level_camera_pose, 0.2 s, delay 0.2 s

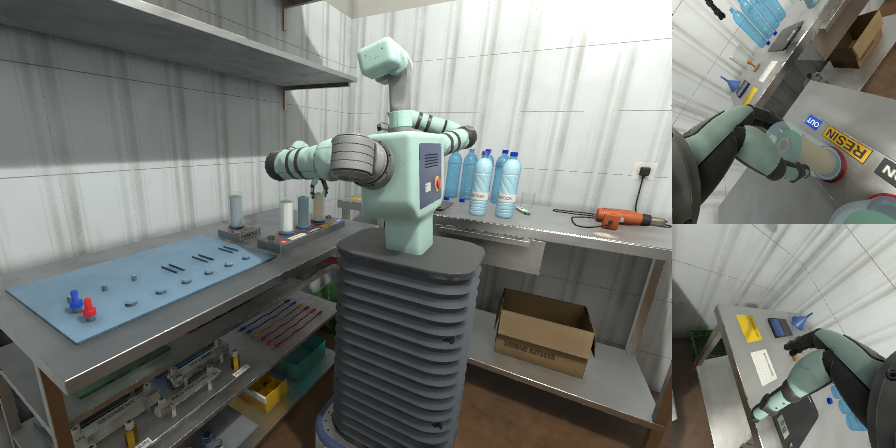R 246 79 1520, 0 100 1, 2 -1 100, 81, tips 13 -10 103, 18 89 104, 3 90 105. L -67 240 1345, 0 100 0, -69 0 -72, 51, tips 15 -7 105, 21 -71 105, 6 -70 105. Base. Camera 393, 1 26 97, 100 -3 0
R562520630500600501502499600081t500500500i500500500m500500500 L483560586500600500431500428051t500500500i500500500m500500500 B500500500

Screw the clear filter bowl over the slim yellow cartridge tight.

L483560586500600500405500468036t500472495i498516498m500514497
